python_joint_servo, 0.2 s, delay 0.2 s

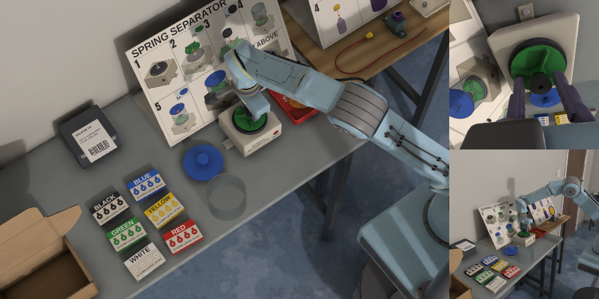R joints -47 43 -32 82 5 73 81, 576 277 883, 0 1 -100, -100 2 0, 38. Torso joints 410. Camera -221 815 2521, 39 -23 -89, -57 -82 -4
arm.servo_j([-0.822, 0.753, -0.565, 1.428, 0.082, 1.270, 1.417])
arm.gripper.move(0.038)
torso.move(0.410)

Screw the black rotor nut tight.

arm.servo_j([-0.694, 0.711, -0.294, 1.415, -0.110, 1.233, 0.662])
